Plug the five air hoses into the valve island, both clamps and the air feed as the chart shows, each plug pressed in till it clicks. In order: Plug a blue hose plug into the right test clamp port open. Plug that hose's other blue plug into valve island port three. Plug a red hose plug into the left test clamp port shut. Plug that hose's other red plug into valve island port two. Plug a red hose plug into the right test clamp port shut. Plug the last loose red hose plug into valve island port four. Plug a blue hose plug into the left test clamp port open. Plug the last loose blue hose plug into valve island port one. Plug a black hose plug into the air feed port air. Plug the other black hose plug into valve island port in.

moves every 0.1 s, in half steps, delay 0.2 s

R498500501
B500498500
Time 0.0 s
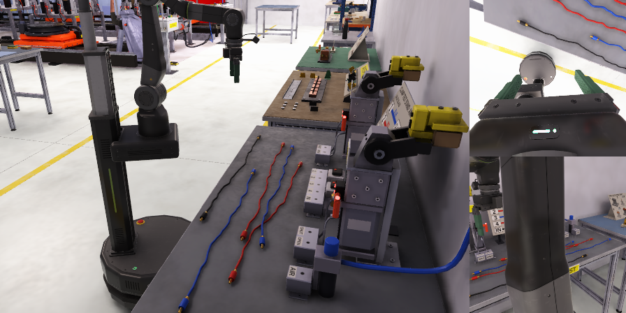C525 R499603650500600500515500401110e416521682

B499491500
B498482500
B497474500
B495466500
B494458500
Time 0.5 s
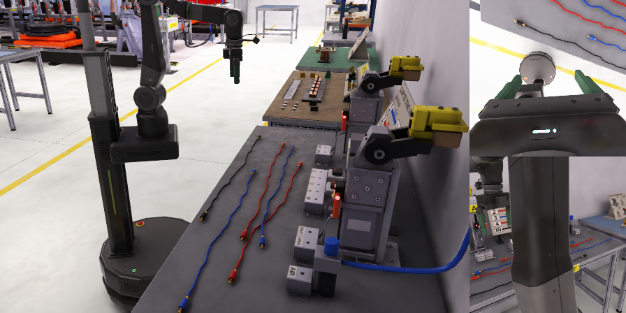C525 R499603645500600500515500401110e416521678

B494452500
B494446500
B493441500
B492437500
R499498498 B492434499
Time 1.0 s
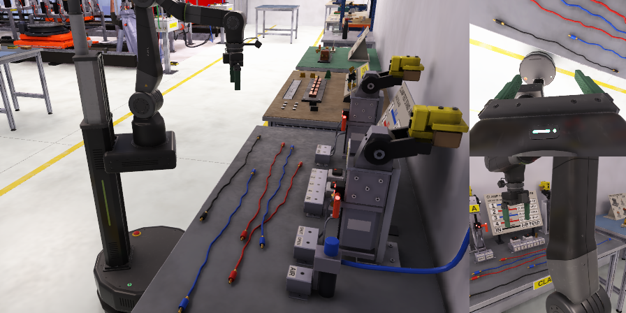C525 R500603615500600500515500401110e416521647

B491433499
B491432500
B492433500
B492434500
B492437500
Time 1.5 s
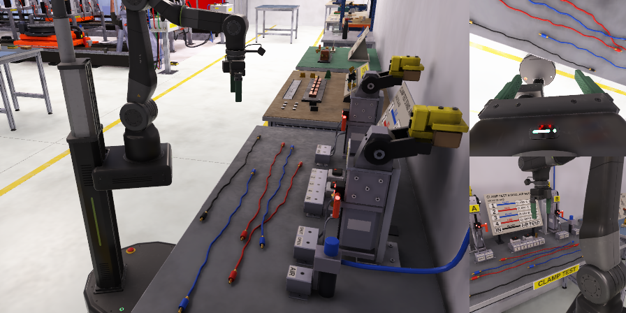C525 R501603581500600500514500401110e417521617

B493441500
B493446500
B494451500
B495458500
B496466500
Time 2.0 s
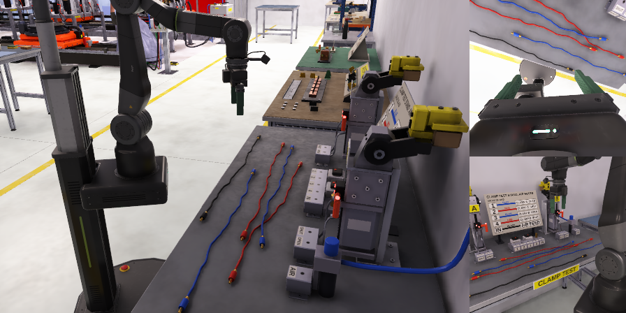C525 R501603545500600500514500401110e418521577

B496474500
B498482500
B499490500
hold
hold
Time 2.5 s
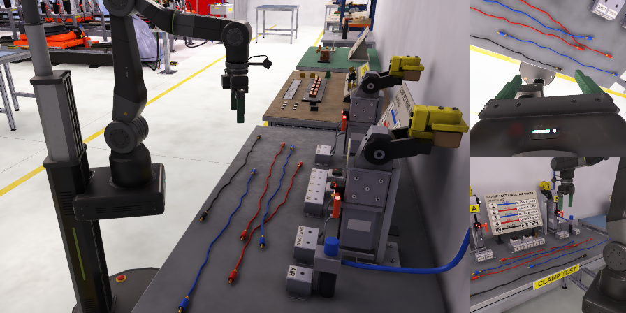C525 R502603532500600500514500401110e418521565

hold
hold
hold
R498504501
R498514501e500516500
R498526501e500530500
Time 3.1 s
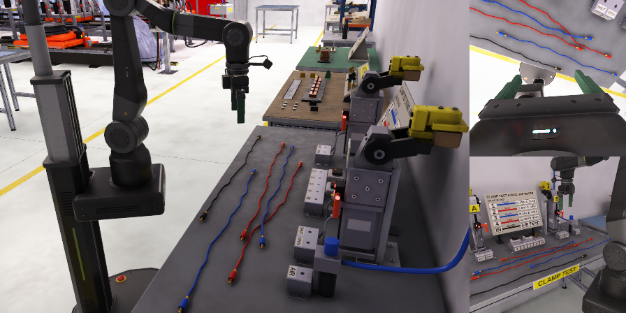C525 R502603532500600500514500401110e418521564

R498534501e500538500
R499540503e500540500
R499550503e502542499
R500550500e502542499
R500546500e502542499
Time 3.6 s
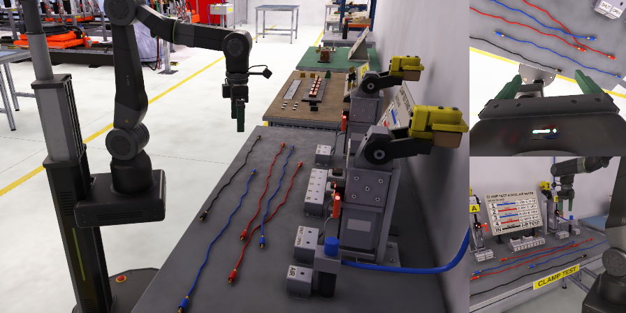C525 R502611532500600500514500401110e418529564

R498542501e500542500
R498540501e500542500
R498540501e500542500
R498540501e500542500
R498538501e500542500
